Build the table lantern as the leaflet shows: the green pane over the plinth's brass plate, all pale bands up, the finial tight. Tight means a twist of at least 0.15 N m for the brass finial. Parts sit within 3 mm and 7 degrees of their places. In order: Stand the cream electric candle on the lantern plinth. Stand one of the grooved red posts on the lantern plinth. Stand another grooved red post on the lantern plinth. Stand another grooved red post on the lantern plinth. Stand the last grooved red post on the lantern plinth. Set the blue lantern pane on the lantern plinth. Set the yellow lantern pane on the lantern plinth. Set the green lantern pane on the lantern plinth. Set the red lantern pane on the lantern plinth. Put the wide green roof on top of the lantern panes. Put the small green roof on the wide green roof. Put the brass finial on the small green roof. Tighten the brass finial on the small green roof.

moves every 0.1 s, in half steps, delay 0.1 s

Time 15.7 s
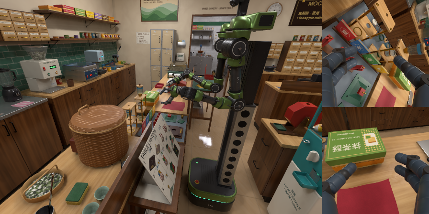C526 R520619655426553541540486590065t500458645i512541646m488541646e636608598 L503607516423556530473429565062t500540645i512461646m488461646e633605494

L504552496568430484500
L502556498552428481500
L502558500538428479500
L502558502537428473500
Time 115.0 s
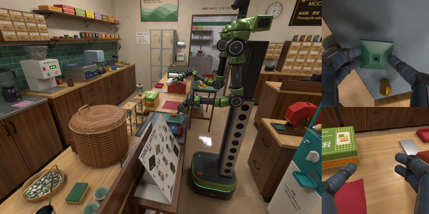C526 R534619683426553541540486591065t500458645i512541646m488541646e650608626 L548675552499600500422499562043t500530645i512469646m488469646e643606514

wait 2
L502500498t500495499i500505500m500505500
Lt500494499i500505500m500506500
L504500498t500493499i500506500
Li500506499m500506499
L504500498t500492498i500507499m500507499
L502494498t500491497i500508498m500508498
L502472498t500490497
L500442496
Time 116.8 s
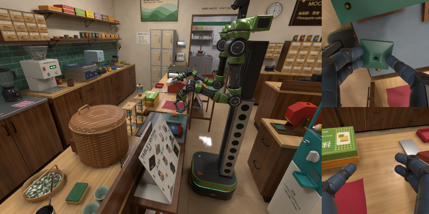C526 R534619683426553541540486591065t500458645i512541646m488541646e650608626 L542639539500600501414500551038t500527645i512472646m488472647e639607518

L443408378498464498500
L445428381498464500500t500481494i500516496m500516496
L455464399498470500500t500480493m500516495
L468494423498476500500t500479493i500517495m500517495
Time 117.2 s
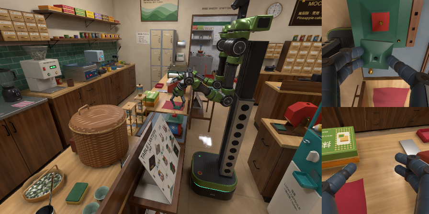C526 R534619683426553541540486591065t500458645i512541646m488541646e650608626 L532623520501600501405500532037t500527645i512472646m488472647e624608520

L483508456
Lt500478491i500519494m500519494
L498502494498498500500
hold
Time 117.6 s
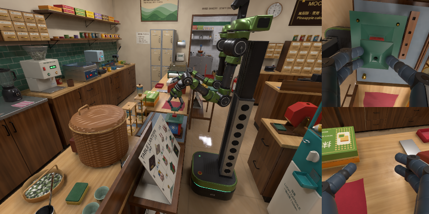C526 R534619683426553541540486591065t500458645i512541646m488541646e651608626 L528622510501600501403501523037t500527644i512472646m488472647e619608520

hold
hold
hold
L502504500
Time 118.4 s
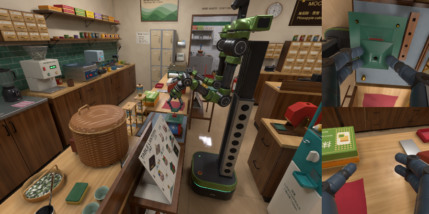C526 R534619683426553541540486590065t500458645i512541646m488541646e651608626 L528624510501600500403501522037t500527644i512472646m488472647e619608520

L502518498
L504514498
L504512500
hold
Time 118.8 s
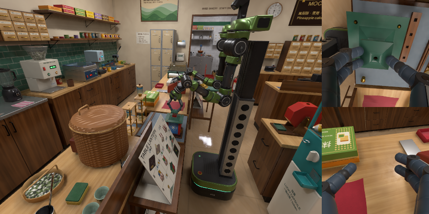C526 R534619683426553541540486591065t500458645i512541646m488541646e651608626 L528627510501600500403501522037t500527644i512472646m488472647e621608520

hold
hold
hold
L500510500
L500520498498500500500
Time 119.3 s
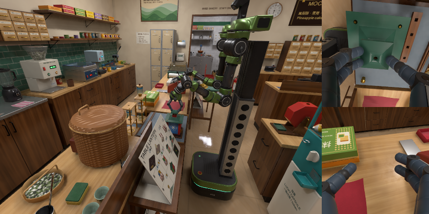C526 R534619683426553541540486590065t500458645i512541646m488541646e651608626 L528628510501600500403501522037t500527644i512472646m488472647e622608520

L502524498
L502520500
L502514500
L502510500
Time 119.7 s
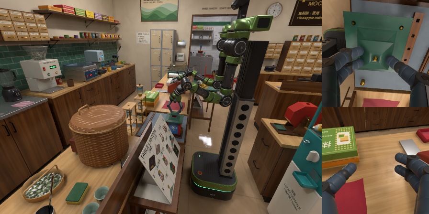C526 R534619683426553541540486590065t500458645i512541646m488541646e651608626 L527631510501600499403501522037t500527644i512472646m488472647e623608520

hold
hold
L502502500
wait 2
Rt500504500i500496500m500496500 Lt500478492i500518494m500518494
Rt500505500i500495500m500495500 Lt500486496i500511497m500511497
Rt500505500i500495500m500495500 Lt500502500i500498499m500498499
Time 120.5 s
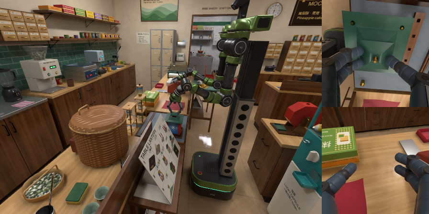C526 R534619683426553541540486591064t500459645i512540646m488540646e651608626 L527632510501600499403501522038t500527644i512472646m488472647e623608520

Rt500502500i500498500m500498500 Lt500513501i500489500m500489500
Rt500508499i500494499m500494499 Lt500516501i500487500m500487500
Rt500502500i500498500m500498500 Lt500516501
Rt500507500i500495500m500495500 Lt500506500i500496500m500496500
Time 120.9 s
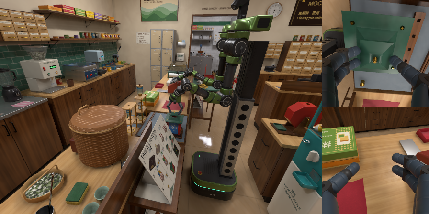C526 R534619683426553541540486590053t500465645i512535646m488535646e651608626 L527633510501600499403501522056t500536645i512464646m488464646e623608520

Rt500497501i500501501m500501501 Lt500501500
R500498498502498500500 L502494498t500498500
R488500488514488500500 L502474498
R473502473530476499500i500501500m500501500 L502450494498500500500
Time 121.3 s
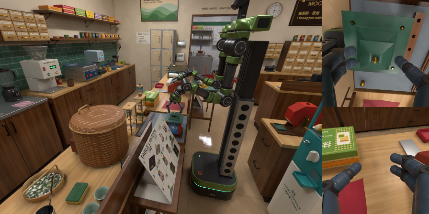C526 R534619683425552541540486591050t500466646i512534647m488534647e651608626 L527633510501600499403501522065t500542645i512460646m488460646e623608520

R453504451550460499500 L507432466486510502500
R440504430564448498500 L512428432470520503500
R432506408572436500500 L517438394454532505500
R431508392576428500500 L521450371442538505500
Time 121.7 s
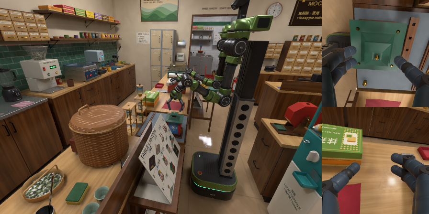C526 R528620677418544538523464591053t500465646i512534647m488534647e649608628 L528623505500600492404502526065t500541645i512460646m488460646e620608520

R435510380578424502500 L524462355436544504500
R443514370576420502500 L526468349434546504500
R454518363574418504500 L526476347432546504500
R462522357572416504500 L526480345432546506500
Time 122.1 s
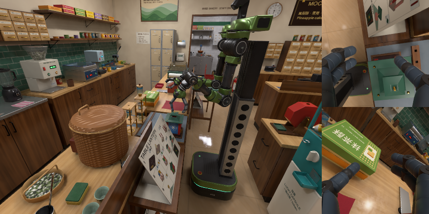C526 R516621658406530518489428569053t500464646i512534647m488534647e645608629 L531616482492592461412511546065t500541645i512460646m488460646e621608519

R474530353570416506500 L526484345430546506500
R484532352568414506500 L526488345430546506500
R496538350566412504500 L526494353434544506500
R508542350564410504500 L526498363438540504500
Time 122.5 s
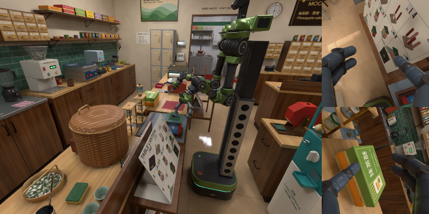C526 R510625633405527483469408524053t500464646i512534647m488534647e641608630 L534613456475571434426529560065t500541645i512460646m488460646e627608522

R520546354564410504500 L521506388450532505500
R532552359562410504500 L516510416462524503500
R541554367560408504500 L511510450476514503500
R551556375558406503500 L509506476488508502500
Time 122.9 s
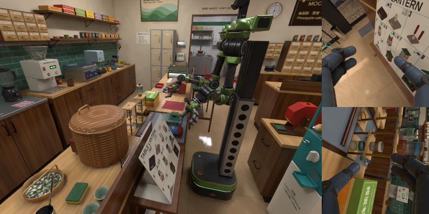C526 R513633608422538450472408473053t500464646i512534647m488534647e637607628 L537613436458548423437546563065t500541645i512460646m488460646e629608525

R559556385558406501500
R567556396558406501500 L502498500
R572556408556406499500
R576554418556406499500
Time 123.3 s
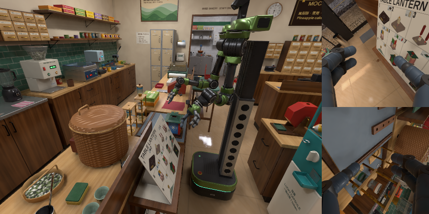C526 R522643587453557433499423436053t500464646i512534647m488534647e633607626 L538614433455543422439549562065t500541645i512460646m488460646e629608526

R580552432556404497500
R580548442554404497500
R579544454554404495500
R575538464554406495500
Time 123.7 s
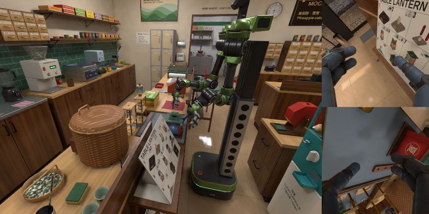C526 R535653575490579439538446424053t500464646i512534647m488534647e630606622 L538614432455544422439549562065t500541645i512460646m488460646e629608526

R569530474552410495500
R562524484550418495500
R548514491542430495500
R536508495532446497500
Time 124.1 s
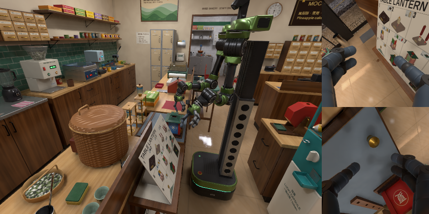C526 R547659570517593468573466440053t500464646i512534647m488534647e627605617 L538614432455544422439549562065t500541645i512460646m488460646e629608526

R522502499520468497500
hold
R506498502
R504500502500498500500
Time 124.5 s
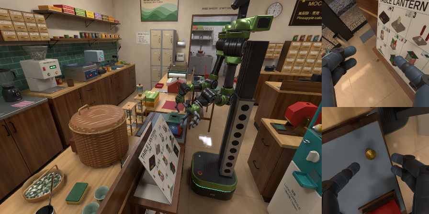C526 R552660570525596487585472455053t500464646i512534647m488534647e627605615 L538614432455544422439549562065t500541645i512460646m488460646e629608526

hold
hold
R502498502
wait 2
L502498504
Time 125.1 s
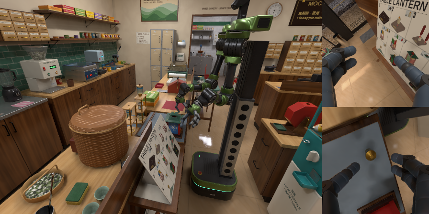C526 R552660570525596488585472455053t500464646i512534647m488534647e627605615 L538614432455544422439549562065t500541645i512460646m488460646e629608526

hold
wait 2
R504522502t500504500i500496500m500496500
R504544504t500505500i500495500m500495500
R504560504498502502500t500505500i500495500m500495500 L504498502
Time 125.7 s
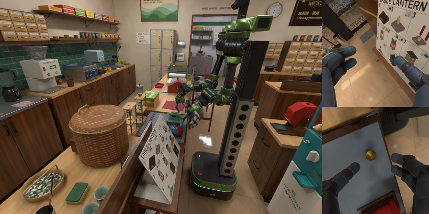C526 R552661570525596488585472455052t500465646i512534647m488534647e627605615 L537614433455544422439549562065t500541645i512460646m488460646e629608526

R504560504t500506500i500495500m500495500
R504552502t500506500i500494500m500494500
R504542502t500506500i500494500m500494500
R504526502500500500500t500506500i500494500m500494500
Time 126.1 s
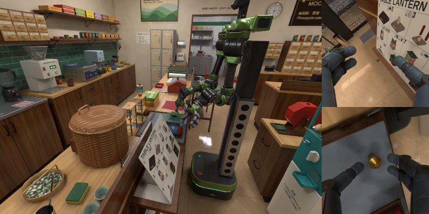C526 R552671571524596487585472455038t500472646i512527647m488527647e627605615 L538614433455544422439549562065t500541645i512460646m488460646e629608526

R502512500t500506500i500494500m500494500
R502504500t500506500i500494500m500494500
Rt500506500i500494500m500494500
Rt500506500i500494500m500494500
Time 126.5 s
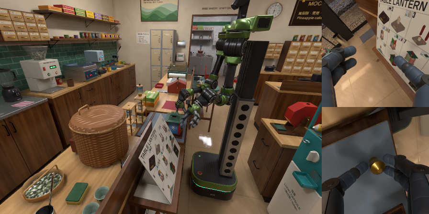C526 R552674570525596487585472455024t500480646i512520647m488520647e627605615 L538614433455544422439549562065t500541645i512460646m488460646e629608526

R502498502t500501500i500494500m500499500
Rt500504498i500497498m500496498
Rt500509496i500494497m500493497
hold
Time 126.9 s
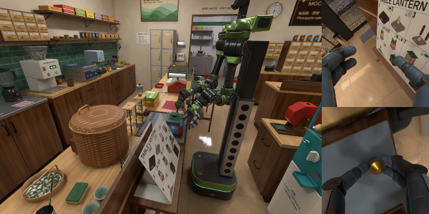C526 R552674570524596487585472455019t500482646i512517647m488518647e627605615 L538614433455544422439549562065t500541645i512460646m488460646e629608526

R502494502i500495498
R502472500
R500444498500498500500
R494410482500490500500
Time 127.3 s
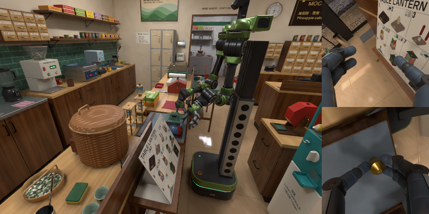C526 R552672570524596487585472455018t500483645i512517646m488518647e627605615 L538614433455544422439549562065t500541645i512460646m488460646e629608526

R487386464500480500500
R474376435500468500500
R464376411500458500500t500509497i500493498m500492498
R457386393500450500500t500510496m500491497
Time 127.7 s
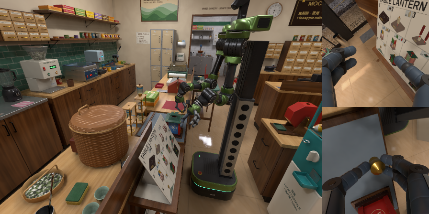C526 R550655564525596490590473465018t500483645i512517646m488518647e624604612 L538614433455543422439549562065t500541645i512460646m488460646e629608526

R451394381500444500500t500511496i500492497
R449404375500440500500
R447410371500436500500
R447416367498434500500
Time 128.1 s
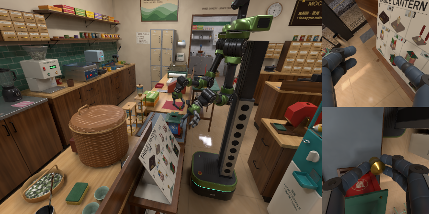C526 R541638544528596499596472495017t500483645i512517646m488518647e611596599 L537614433455544422439549562065t500541645i512460646m488460646e629608526

R445422365498434500500
R447432367498436500500
R451444375498440500500
R461462397498450502500
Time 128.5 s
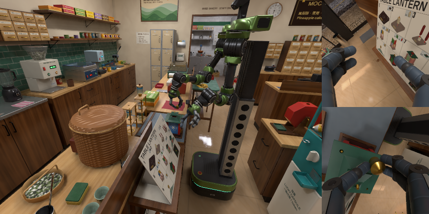C526 R532626522527596509591471531017t500483645i512517646m488518647e598579583 L538614433455544422439549562065t500541645i512460646m488460646e629608526

R470478423498462502500
R483490458498478502500
hold
hold
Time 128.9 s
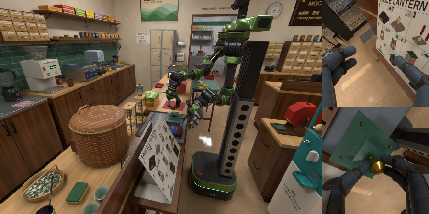C526 R527622510524596515582471549017t500483645i512517646m488518647e590561571 L538614433455544422439549562065t500541645i512460646m488460646e629608526

R504500502
hold
hold
R504504502498498500500
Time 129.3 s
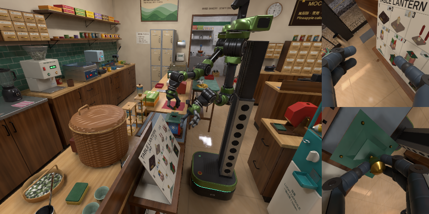C526 R527622509524596514582472550017t500483645i512517646m488518647e590561571 L538614433455543422439549562065t500541645i512460646m488460646e629608526

R504510502496496500500
R504514502
R504516502
R504516502
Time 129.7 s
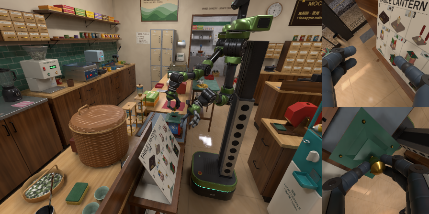C526 R527624509524596513581473551017t500483645i512517646m488518647e590562572 L538614433455544422439549562065t500541645i512460646m488460646e629608526

R504514502
R504512502
R504510502
hold
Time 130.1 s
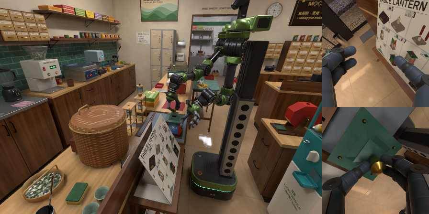C526 R527627509524596513581473551017t500483645i512517646m488518647e590561571 L538614433455544422439549562065t500541645i512460646m488460646e629608526

hold
hold
R502500504498524500500
R502500506500550500500
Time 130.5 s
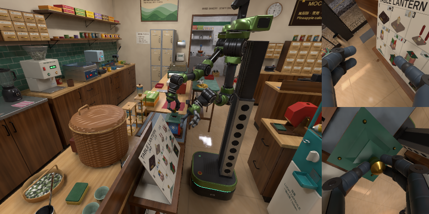C526 R527627509524596513581473551017t500483645i512517646m488518647e590561571 L538614433455544422439549562065t500541645i512460646m488460646e629608526

R504502508500590500500
R504502508500618500500
R506502508500638502500
R506502508500646502500
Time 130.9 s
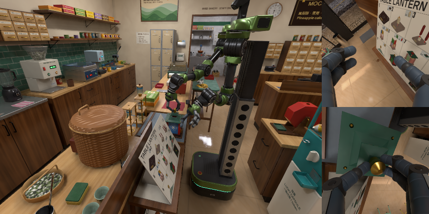C526 R527628510528596499596472506017t500483645i512517646m488518647e590562572 L538614433455544422439549562065t500541645i512460646m488460646e629608526

R508502508502650502500
R508500506502650500500
R508500506502650500500
R510500504502648500500
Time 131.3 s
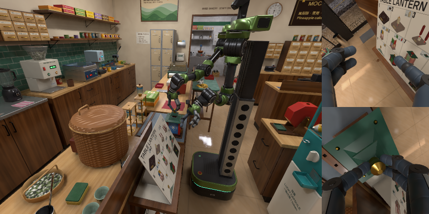C526 R527628510518596479568473432017t500483645i512516646m488518647e591562571 L538614433455543422439549562065t500541645i512460646m488460646e629608526

R510500504502648500500
R512500504502650498500
R512500502500650498500
R512498502500650498500
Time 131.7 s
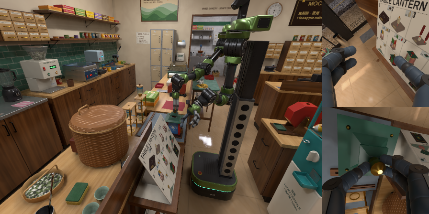C526 R528628510496596473494472404016t500484645i512516646m488518646e590559570 L538614433455544422439549562065t500541645i512460646m488460646e629608526

R510498500500648498500
R510498498500648498500
R508498498500650498500
R508498498500650498500
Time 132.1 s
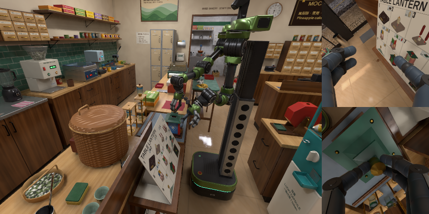C526 R528628510476596485424472441016t500484645i512516646m488518646e588555568 L538614433455544422439549562065t500541645i512460646m488460646e629608526

R506498496498650498500
R504498496498650498500
R502498496498650498500
R502498498498648498500t500509497i500494499m500491497
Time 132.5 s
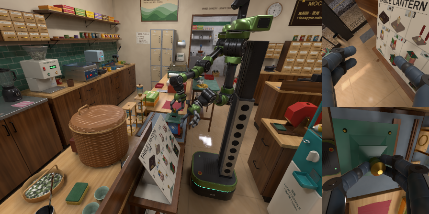C526 R528628509473596508406472518016t500484645i512516646m488518646e587553568 L538614433455544422439549562065t500541645i512460646m488460646e629608526

R500498498498648500500
R498498500498648500500
R498498500498650500500
R498498502498650500500
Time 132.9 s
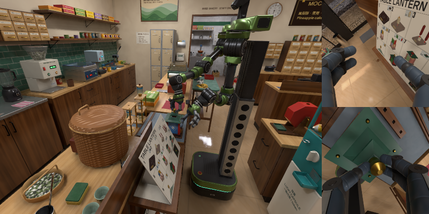C526 R528628509488596525451472583016t500484645i512516646m488517646e587555569 L538614433455544422439549562065t500541645i512460646m488460646e629608526

R498498502498650502500
R498498502498644502500
R498498502498624502500
R500498502498598502500
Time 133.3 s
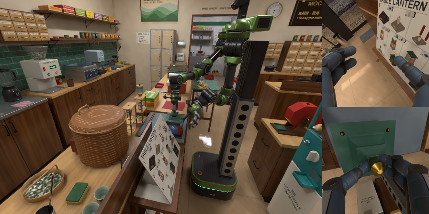C526 R527628509510596525529473592016t500484645i512516646m488517646e588559571 L538614433455544422439549562065t500541645i512460646m488460646e629608526

R500498502498560502500
R502498502500530502500
hold
hold
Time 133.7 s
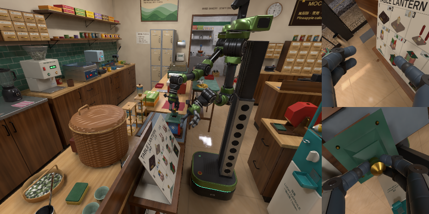C526 R527628509518596520559473577016t500484645i512516646m488517646e589561572 L538614433455544422439549562065t500541645i512460646m488460646e629608526

hold
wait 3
R506498502
hold
hold
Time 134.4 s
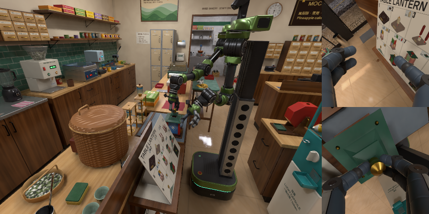C526 R527628509518596520559473576016t500483645i512516646m488517646e589561571 L538614433455544422439549562065t500541645i512460646m488460646e629608526

hold
R504496502500488500500t500507498i500495498m500493498
R506494502500468500500t500502499i500498499m500498499
R508494502502430500500t500499500i500501500m500501500
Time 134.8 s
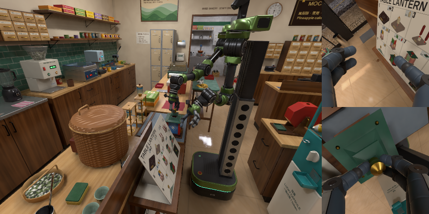C526 R527628509517596521556473578017t500483645i512516646m488517646e590561571 L538614433455544422439549562065t500541645i512460646m488460646e629608526

R508492500502396500500t500498500i500502500m500502500
R510492500502372500500t500497500i500503500m500503500
R510492500500362502500i500503500m500504500
R510494502500358502500
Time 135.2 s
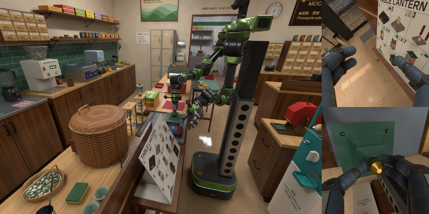C526 R528627509503596528506471596023t500480645i512519646m488520646e589560571 L538614433455544422439549562065t500541645i512460646m488460646e629608526

R510494504500356502500m500501500
R508494504500356500500i500501500
R508496504500356498500m500499500
R508498506500356498500
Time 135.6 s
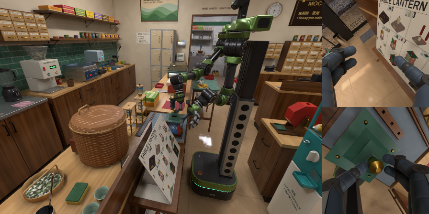C526 R528627509480596521434471570026t500479645i512521647m488522646e589560571 L538614433455544422439549562065t500541645i512460646m488460646e629608526

R508498508500356498500t500500499
R506498510500358498500
R504498510500358498500
R504498508500358500500
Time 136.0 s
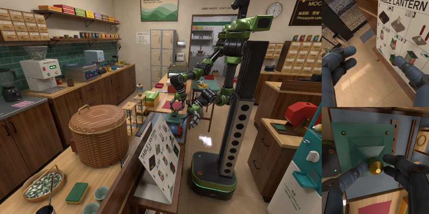C526 R528627510471596500404471500026t500478645i512521647m488521646e589559570 L538614433455544422439549562065t500541645i512460646m488460646e629608526

R504498508502358500500
R502498506502358500500
R500498506502356500500
R500496506502356500500
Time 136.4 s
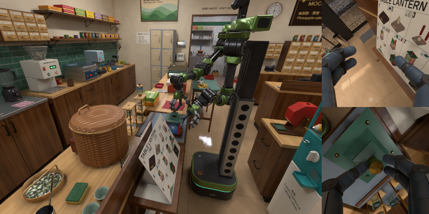C526 R528627510480596479434471430026t500478645i512521647m488521646e589559570 L538614433455544422439549562065t500541645i512460646m488460646e629608526

R500498506502356500500
R500498504502356500500
R498498502502356500500t500500501
R498498502500356500500
